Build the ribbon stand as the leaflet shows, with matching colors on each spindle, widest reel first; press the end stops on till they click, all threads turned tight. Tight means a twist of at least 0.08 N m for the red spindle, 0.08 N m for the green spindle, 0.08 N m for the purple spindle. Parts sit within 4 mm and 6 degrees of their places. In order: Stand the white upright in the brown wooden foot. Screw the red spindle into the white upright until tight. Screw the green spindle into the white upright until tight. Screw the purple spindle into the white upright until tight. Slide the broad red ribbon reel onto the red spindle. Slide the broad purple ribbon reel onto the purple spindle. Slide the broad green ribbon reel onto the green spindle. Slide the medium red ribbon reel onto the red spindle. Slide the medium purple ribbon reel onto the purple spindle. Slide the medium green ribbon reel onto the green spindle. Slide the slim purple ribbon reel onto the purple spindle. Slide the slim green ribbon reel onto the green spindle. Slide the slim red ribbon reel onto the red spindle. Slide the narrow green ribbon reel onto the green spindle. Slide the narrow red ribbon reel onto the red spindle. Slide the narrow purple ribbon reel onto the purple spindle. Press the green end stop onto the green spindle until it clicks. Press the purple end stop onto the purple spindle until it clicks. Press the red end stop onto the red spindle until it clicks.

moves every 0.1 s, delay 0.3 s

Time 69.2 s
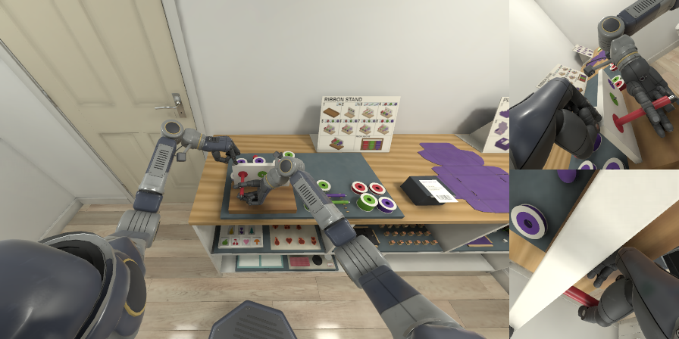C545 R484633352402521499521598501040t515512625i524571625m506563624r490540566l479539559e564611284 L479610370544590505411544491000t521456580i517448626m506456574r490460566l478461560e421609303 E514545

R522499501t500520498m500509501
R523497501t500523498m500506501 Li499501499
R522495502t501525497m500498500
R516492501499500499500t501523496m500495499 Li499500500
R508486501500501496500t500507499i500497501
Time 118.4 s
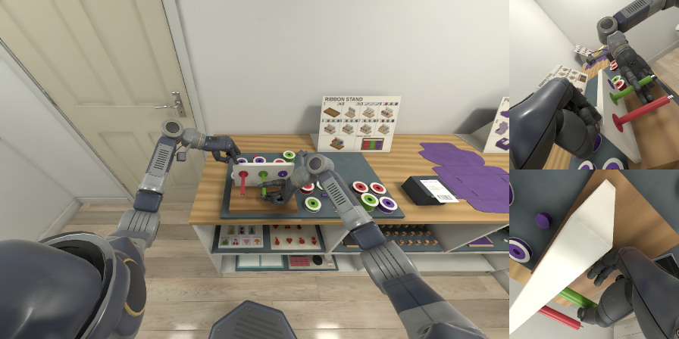C545 R508632351402522498522598501045t515510625i523571626m506568625r490540566l479539559e578610280 L479610370544590505411544491000t521456580i516448626m506456574r490460566l478461560e421609302 E514545

R507486501t501527496m500496500
R489478500t500506498m500494500
R472493499t499491501
R465514500t499487502m500497500
R480530500t500491502 Li499499500
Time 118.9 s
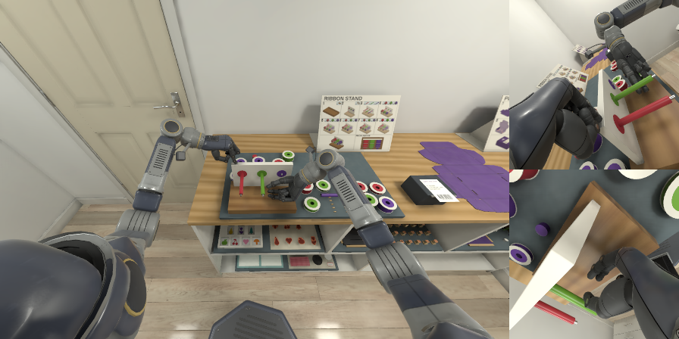C545 R511625351402521498521598500022t516536622i523571626m506574626r490540566l479539559e579608280 L479609370544590505411544491000t521456580i517451625m506456574r490460566l478461560e420608302 E514545

R501533500t500495501 Li499499500
R512521500
R515514500t501509500m501506501e507501495
R518509501t502513499m500512501
R521505502t501516499m500514502
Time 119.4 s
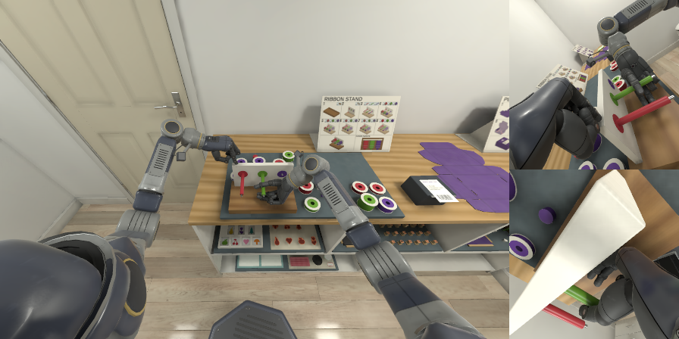C545 R503632352402521498521598501040t514512625i523571626m506563624r490540566l479539559e575610281 L479610370544590505411544491000t521456580i517449625m506456574r490460566l478461560e421609303 E514545

R522502501t501519498m500514501
R522500501t501521498m500512501 Li500502499
R523498502t501524497m500508500 Li500502499
R522497502t501527496 Li500502499
R514499501t502526495m500496500
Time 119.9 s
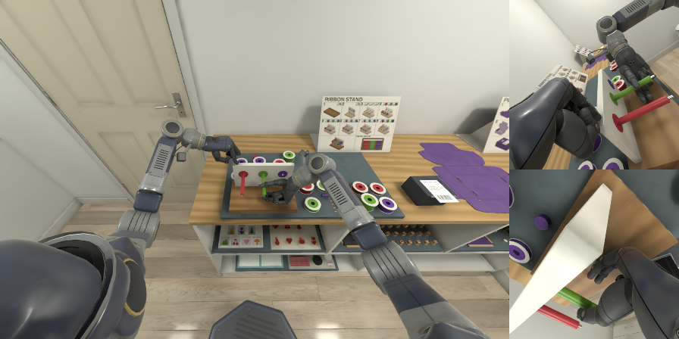C545 R510631351402522498522598500049t515510625i523571626m506575625r490540566l479539559e579609280 L479610370544590505411544491000t521456580i516448626m506456574r490460566l478461560e421609302 E514545

R504498500t500504499m500494500
Rt499491502m500494500
Rt499488503
Rt499491502
Li499500500
